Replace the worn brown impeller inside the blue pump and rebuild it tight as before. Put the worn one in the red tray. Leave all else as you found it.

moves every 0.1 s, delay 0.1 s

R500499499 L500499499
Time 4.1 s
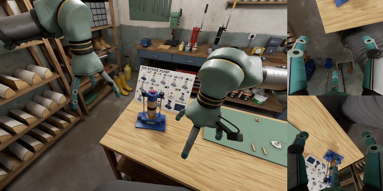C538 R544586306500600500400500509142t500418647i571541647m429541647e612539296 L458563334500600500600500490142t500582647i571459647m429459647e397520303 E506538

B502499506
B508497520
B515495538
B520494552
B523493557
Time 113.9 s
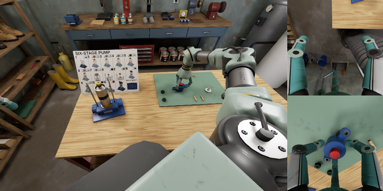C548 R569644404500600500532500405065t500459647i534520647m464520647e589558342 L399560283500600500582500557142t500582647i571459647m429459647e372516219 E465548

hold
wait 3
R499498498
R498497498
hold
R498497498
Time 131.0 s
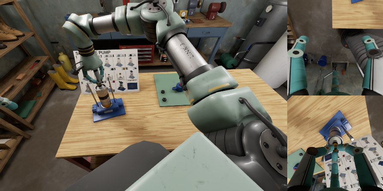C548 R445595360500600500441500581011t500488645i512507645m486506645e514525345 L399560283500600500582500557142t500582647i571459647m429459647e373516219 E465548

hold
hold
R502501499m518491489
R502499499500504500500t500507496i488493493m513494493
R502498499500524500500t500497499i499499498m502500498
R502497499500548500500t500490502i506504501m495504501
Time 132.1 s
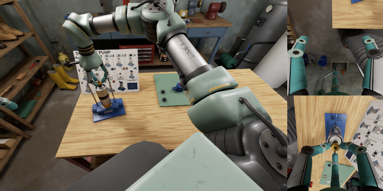C548 R445595360500600500527500596029t500477647i520511646m481511646e514525345 L399560282500600500582500557142t500582647i571459647m429459647e373516219 E465548

R501499499500581500500
R502499499500581500500
R502498499500581500500
R502498499500581500500e498509502
R502498499500581500500
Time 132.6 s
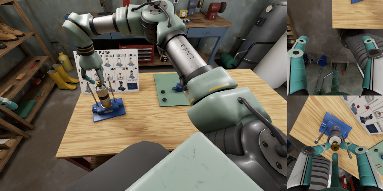C548 R445595360500600500598500520029t500477647i520511646m481511647e514527345 L399560282500600500582500557142t500582647i571459647m429459647e373516219 E465548

R501499499500581500500
R501499499500581500500
R502499499500581500500
R502499499500581500500
R502499499500581500500
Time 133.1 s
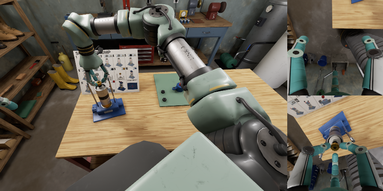C548 R445595360500600499563500423029t500477647i520511646m481511647e515529346 L399560282500600500582500557142t500582647i571459647m429459647e373516219 E465548

R501499499500582499500
R501499499500582500500
R501499500500581500500
R502499499500581500500
R502499499500581500500
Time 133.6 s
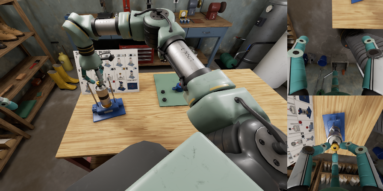C548 R445595360500600500460500408029t500477647i520511646m481511647e515532347 L399560282500600500582500557142t500582647i571459647m429459647e373516219 E465548

R501499499500581500500
R501499499500581500500
R501501499500581500500
R501502499500577500500
R502503499500557500500
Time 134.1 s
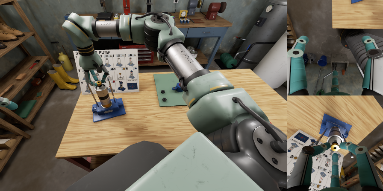C548 R445595360500600500400500493029t500477647i520511646m481511647e515535348 L399560282500600500582500557142t500582647i571459647m429459647e373516219 E465548

R502501499500534500500
hold
hold
hold
hold
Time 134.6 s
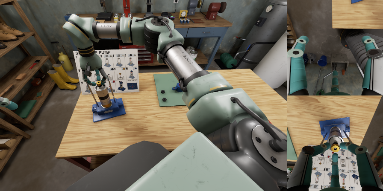C548 R445596360500600500405500533029t500477647i520511646m481511647e515537348 L399560282500600500582500557142t500582647i571459647m429459647e373516219 E465548

R501500500t500505500i497498500m503498500
R501501500t500506500i496498500m504497500
Rt500506500i496498500m504497500
Rt500501499i496498500m504498500
Rt500503499i499500500m501500500
R500500499500496500500t500508497i492495496m509495496
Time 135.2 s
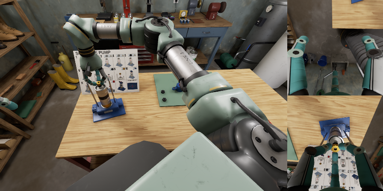C548 R445596360500600500406500533021t500481647i517509647m484509647e515537348 L399560283500600500582500557142t500582647i571459647m429459647e373516219 E465548

R501500499500475500500t500515494i485491491m516491491
R501500499500452500500t500518491i480489488m521488487
R501500499500433500500m520489488
R501502499500424500500t500512494i487493493m514493492
R501502499500420500500i486492492m515493491
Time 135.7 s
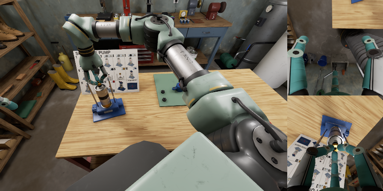C548 R445596360500600500401500485011t500488645i513507645m487506645e515535348 L399560283500600500582500557142t500582647i571459647m429459647e373516219 E465548

R501502499500418500500t500510494i485492491m516492490
R501502499500418500500t500511494i484491491m517492490
R501502499500418500500i484491490m518492489
R501503499500418500500
R501503499500417500500
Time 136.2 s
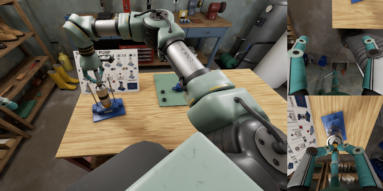C548 R445596360499600500467500406011t500488645i513507645m486506645e515532347 L399560283500600500582500557142t500582647i571459647m429459647e373516219 E465548

R501503499500417500500
R501503499500417500500
R501503499500418499500
R501503499500418499500
R502503499500418500500
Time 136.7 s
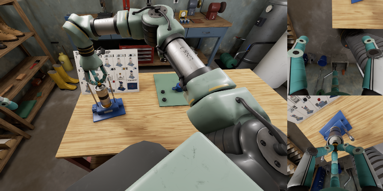C548 R445596360500600500569500428011t500488645i513507645m487506645e514530346 L399560283500600500582500557142t500582647i571459647m429459647e373516219 E465548

R502503499500418500500
R502503499500418500500
R502503499500418500500
R502503500500418500500
R501503500500417500500
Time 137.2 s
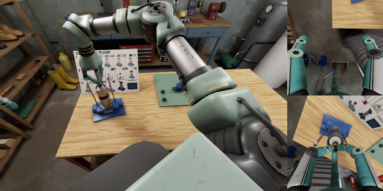C548 R445596360500600500596500528011t500488645i513507645m486506645e514527346 L399560283500600500582500557142t500582647i571459647m429459647e373516219 E465548

R501503500500417500500
R501503500500417500500
R501503500500418500500
R501503500500418500500
R501503500500418500500
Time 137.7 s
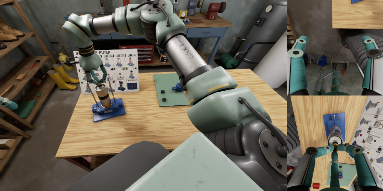C548 R445595360500600500518500598011t500488645i512507645m486506645e513526345 L399560283500600500582500557142t500582647i571459647m429459647e373516220 E465548

R501503500500422500500
R501503499500442500500
hold
R501503499500484500500
hold
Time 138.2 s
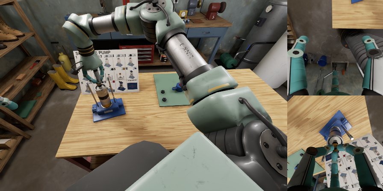C548 R445595360500600500442500581011t500488645i512507645m486506645e513525345 L399560283500600500582500557142t500582647i571459647m429459647e373516219 E465548

hold
hold
hold
R501502499m517492490
R501500499500504500500t500506496i489494494m512495493
R501498499500524500500t500497500i499500499m502501498
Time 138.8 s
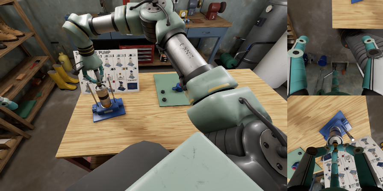C548 R445595360500600500439500579011t500488645i512507645m486506645e513525345 L399560283500600500582500557142t500582647i571459647m429459647e373516219 E465548

R501497499500548500500t500490502i506504502m495505501
R501497499500567500500t500489502i507505502m493506502
R502497499500576500500t500489502
R502498499501580500500t500496501m497502501
R502498499501581500500
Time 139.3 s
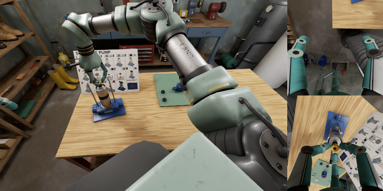C548 R445595360500600500504500600029t500476646i519511646m481511647e513525345 L399560282500600500582500557142t500582647i571459647m429459647e373516219 E465548

R502499499500582500500t500502500
R502499499500582500500
R501499499500582500500t500501500
R501499499500581500500
R501499499500581500500
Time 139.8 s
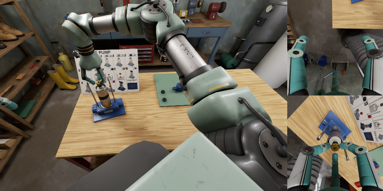C548 R445595360500600500591500541029t500478647i520511646m480511647e514526345 L399560282500600500582500557142t500582647i571459647m429459647e373516219 E465548

R502499499500581500500e499509502
R502499499501582500500
R502499499501582500500
R502499499500582500500
R502499499500581500500
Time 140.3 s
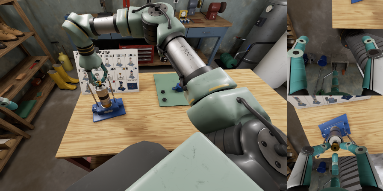C548 R445595360500600500578500438029t500478647i520511646m480511647e514528346 L399560282500600500582500557142t500582647i571459647m429459647e373516219 E465548

R501499499500581500500
R501498499500581500500
R501499499500582500500
R502499499500582500500
R502499499500582500500
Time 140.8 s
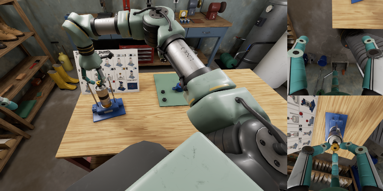C548 R445595360500600500480500402029t500478647i520511646m480511647e515530346 L399560282500600500582500557142t500582647i571459647m429459647e373516219 E465548

R502499499500581500500
R501498499500581500500
R501499499500581500500
R501501499500582500500
R501503499500578500500
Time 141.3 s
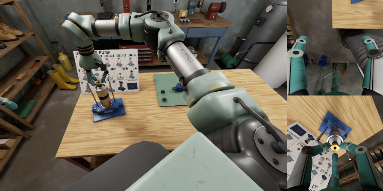C548 R445595360500600500404500473029t500478647i520511646m480511647e515533347 L399560282500600500582500557142t500582647i571459647m429459647e373516219 E465548

R501502500500557500500
R502501500500533500500
hold
R502499499500505500500
hold
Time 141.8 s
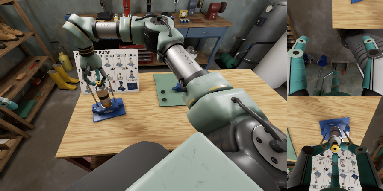C548 R445596360500600500406500533029t500478647i520511646m480511647e515536348 L399560282500600500582500557142t500582647i571459647m429459647e373516219 E465548

hold
hold
R501500499500498500500t500504500i497498500m504498500
R501501499500497500500t500505500i496498500
Rt500505500i496498500m504497500
Rt500500499i496497500m504497500
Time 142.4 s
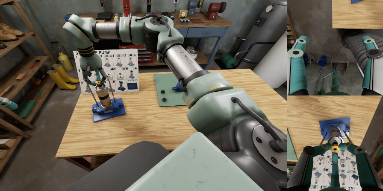C548 R445596360500600500405500532023t500480647i517510647m483510647e515536348 L399560282500600500582500557142t500582647i571459647m429459647e373516219 E465548

Rt500503499i497498499m503498499
R501500499500495500500t500510496i490494494m511494494
R501500499500475500500t500516493i483490489m518490489
R501499499500452500500t500517491i481489488m520489487
R501499499500434501500m520490488
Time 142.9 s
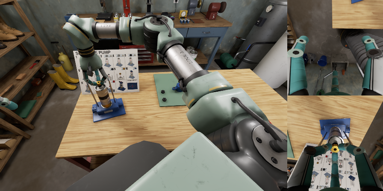C548 R445597360500600500402500519019t500482646i515509646m485508646e515536348 L399560283500600500582500557142t500582647i571459647m429459647e373516219 E465548

R501499499500424501500t500514494i486490492m517493491
R501499499500421501500t500511495i488490493m515495492
R501499499500419500500t500513494i486488491m518494491
R501499499500419500500t500515493i484487490m520493490
R501499499500419500500i483487489m520492489
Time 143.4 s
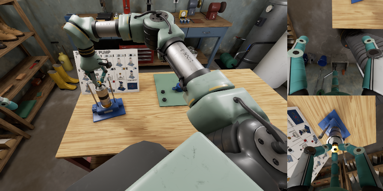C548 R445596360500600500432500427019t500482646i515510646m485507646e515533347 L399560283500600500582500557142t500582647i571459647m429459647e373516219 E465548

R502499498500419500500
R502499499500419500500
R502499499500419500500
R502499499500419500500
R502499499500419500500i483487489m520493489
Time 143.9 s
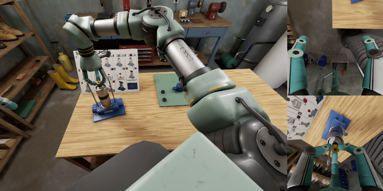C548 R445596360500600500534500406018t500483646i515509646m485507646e514530346 L399560282500600500582500557142t500582647i571459647m429459647e373516219 E465548

R502499499500419501500
R502499499500419500500
R502499499500419500500
R502499499500419500500
R501500500500419500500
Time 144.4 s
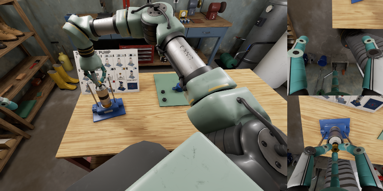C548 R445596360500600500599500486018t500483646i515509646m485508646e514528346 L399560283500600500582500557142t500582647i571459647m429459647e373516219 E465548

R501500500499418500500
R501499500499418500500
R501499500500419500500i483486489m521493489
R501499500500419501500
R501499500500419501500
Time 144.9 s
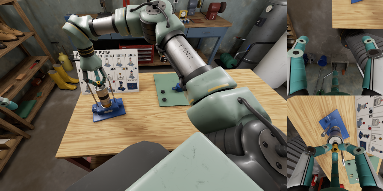C548 R445596360501600500557500582018t500483646i515509646m485508646e513527345 L399560283500600500582500557142t500582647i571459647m429459647e373516219 E465548

R501500500500419500500
R501500499500419500500
R501500499500422500500
R501500499500443500500
R501500499500466500500
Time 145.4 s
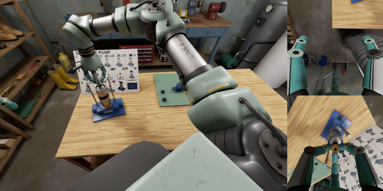C548 R445596360500600500456500590019t500483646i515509646m485508646e513525345 L399560283500600500582500557142t500582647i571459647m429459647e373516219 E465548

hold
hold
Ri483486489m521494489
hold
R500499499t500512494i487489492m515495492
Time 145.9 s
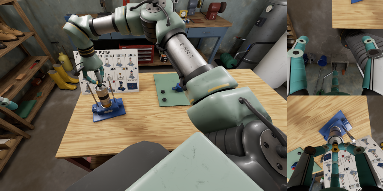C548 R445596360500600501438500579019t500483646i516509646m486508646e513525345 L399560283500600500582500557142t500582647i571459647m429459647e373516219 E465548

R500498499t500504499i495496498m505498498
R500496499500505500500t500499500i500501500m499500500
R500495498500525500500t500498500i501501500m498501500
R501494498500548500500t500498500i502501500m498501500
R501495499500567500500t500499499
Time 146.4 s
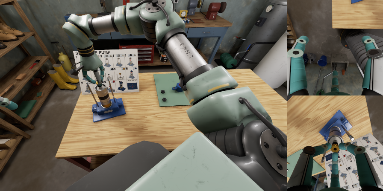C548 R445596360500600500449500586023t500480647i517510646m483509646e513525344 L399560283500600500582500557142t500582647i571459647m429459647e373516219 E465548

R502496499500576500500i501501500
R502498499500580500500m499501500
R502499499500581500500t500499500m498501500
R502499499501581500500i501501500
R502499500501581500500
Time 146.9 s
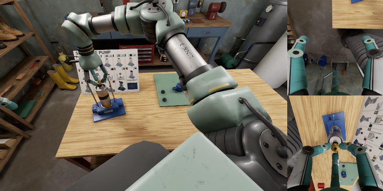C548 R445595360501600500546500589026t500479646i518510646m482510646e513525345 L399560282500600500582500557142t500582647i571459647m429459647e373516219 E465548

R501499499501581500500m499501500
R501499499500581500500
R501499499500582500500
R502499499500582500500
R502499499500582500500e500509502
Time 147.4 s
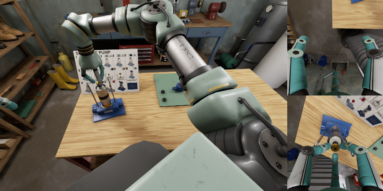C548 R445595360501600499600499499028t500478646i519511646m481511646e514526345 L399560282500600500582500557142t500582647i571459647m429459647e373516219 E465548

R502499499501581500500
R501499499501581500500
R501499499500581500500
R501499499500581500500
R502499499500581500500
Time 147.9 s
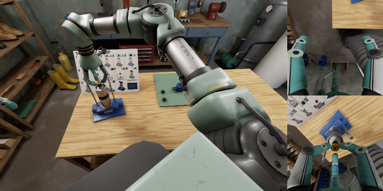C548 R445595360500600500545500411028t500478646i519511646m481511646e514529346 L399560282500600500582500557142t500582647i571459647m429459647e373516219 E465548

R502498499500582500500
R502498499500582500500
R502499499500582500500
R501499499500581500500
R501499499500581500500
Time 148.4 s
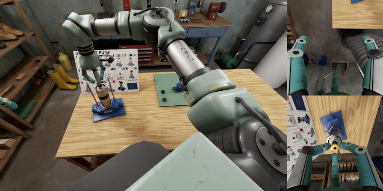C548 R445595360500600500441500419028t500478646i519511646m481511646e515531347 L399560282500600500582500557142t500582647i571459647m429459647e373516219 E465548

R501499499500581500500
R502501499500581500500
R502503499500577500500
R502502499500557500500
R501501500500534500500
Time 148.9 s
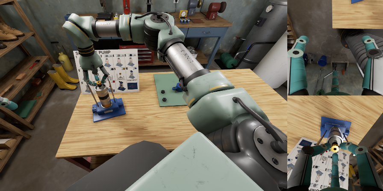C548 R445596360500600500401500513028t500478646i519511646m481511646e515534347 L399560283500600500582500557142t500582647i571459647m429459647e373516219 E465548

hold
hold
hold
hold
R502500499t500503500i497498500m503498500
Ri496498500m504498500
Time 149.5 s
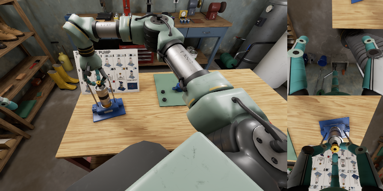C548 R445596360500600500406500533028t500478646i519511646m481511646e515535348 L399560282500600500582500557142t500582647i571459647m429459647e373516219 E465548

R502501499t500504500
Rt500499500i496498500m504498500
Rt500501500i497498499m503498499
R501500499500496500500t500508497i490494495m510494495
R502500499500475500500t500514494i483490490m517490490
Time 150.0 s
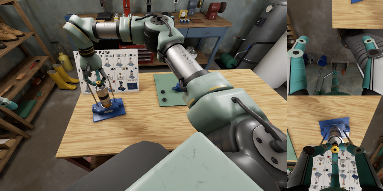C548 R445596360500600500405500533022t500480646i516509647m484509647e515536348 L399560283500600500582500557142t500582647i571459647m429459647e373516219 E465548

R502499499500452500500
R502499499500433500500t500509496i487493493m514493493
R501499499500424500500t500509496
R501499499500421500500t500510495i487492493m515492492
R501499499500419500500t500512494i485491491m517491490
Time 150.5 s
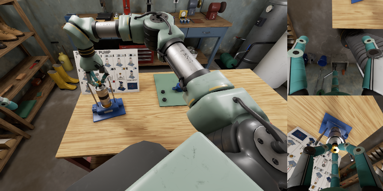C548 R445597360500600500407500464019t500482646i515509646m484509646e515534347 L399560283500600500582500557142t500582647i571459647m429459647e373516219 E465548

R501499499500419501500t500513493i483490490m519490489
R501499499500419501500t500514493i482490489
R501499499500419500500m519490489
R501498499500418500500
R501498499500418500500
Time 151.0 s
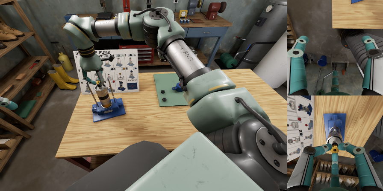C548 R445597360500600500489500401019t500482645i515508645m485508646e515531347 L399560283500600500582500557142t500582647i571459647m429459647e373516219 E465548

R501499499500418500500
R501499499500419500500
R501499499500419500500
R501499499500419500500i482492490
R501499498500418500500
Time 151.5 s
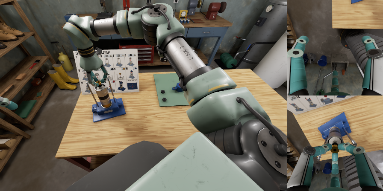C548 R445597360500600500584500445019t500482645i515508645m485509646e514529346 L399560282500600500582500557142t500582647i571459647m429459647e373516219 E465548

R501499498500418500500
R501499498500418500500
R502499498499419500500
R502499498499419500500
R502499499500419500500
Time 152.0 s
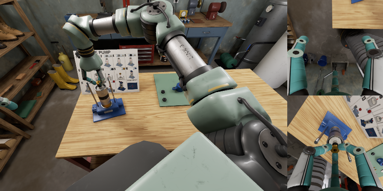C548 R445596360500600500587500549019t500483645i515509646m485509646e514527345 L399560282500600500582500557142t500582647i571459647m429459647e373516219 E465548

R502499499500419500500
R502499499500418500500
R502499499500418500500
R502499499500418500500
R502499499500423500500
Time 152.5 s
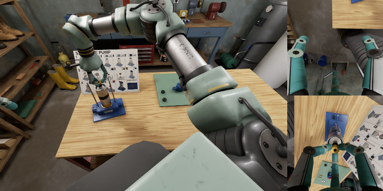C548 R445596360500600500495500600019t500483645i515509646m485509646e513526345 L399560282500600500582500557142t500582647i571459647m429459647e373516219 E465548

R502499499500443500500
hold
hold
Rt500511495i484494492m517492491
Rt500509496i487496494m514494493
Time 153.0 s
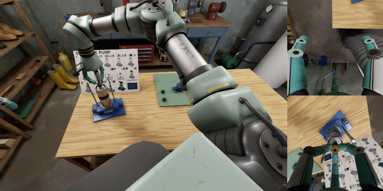C548 R445597360500600501439500580019t500483645i515509646m485509646e514525345 L399560282500600500582500557142t500582647i571459647m429459647e373516219 E465548

hold
Ri487495494
R502498500
R501497500
R501496500
R501494499
R502489499500502500500
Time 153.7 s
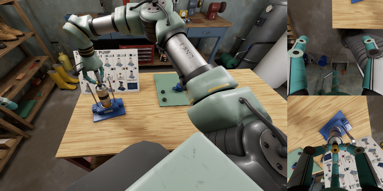C548 R445596360500600501439500579019t500483645i515509646m485510646e513525344 L399560283500600500582500557142t500582647i571459647m429459647e373516219 E465548

R502483499500505500500
R501475498500510500500
R499469495500514500500
R497468490500518500500
R493471485500520500500
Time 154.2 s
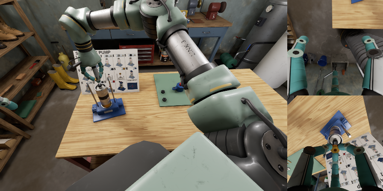C548 R445590360500600500446500584019t500483645i515509646m485510646e513521343 L399560282500600500582500557142t500582647i571459647m429459647e373516219 E465548

R490480478500522500500
R486490471500524500500
R482503464500530500500
R479513458500536500500
R477519455500540500500t500510496i485495493m516492492
